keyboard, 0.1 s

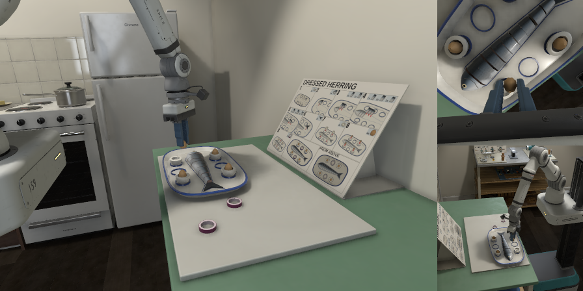R -121 222 792, 1 100 0, -39 1 -92, 21. Camera 327, -1 29 96, 100 4 0

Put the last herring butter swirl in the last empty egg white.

> a7 f4 w7 x1
